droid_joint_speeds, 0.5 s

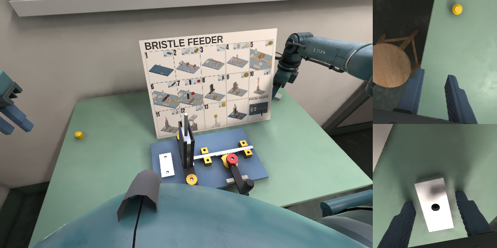R joints 87 49 -105 47 -79 76 -47, 556 -487 814, 0 0 -100, 70 -72 0, 53. L joints 130 63 -123 114 -73 87 45, 400 301 983, 0 0 -100, 0 -100 0, 29. Torso joints 333. Base. Head -12 50. Camera 105 -16 1257, 63 -13 -77, -21 -98 0

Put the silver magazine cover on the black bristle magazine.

[0.00, 0.00, 0.00, 0.00, 0.00, 0.00, 0.00, 0.92, 0.00, 0.00, 0.00, 0.00, 0.00, 0.00, 0.00, 0.74, 0.000, 0.000, 0.000, 0.000, 0.00, 0.00]
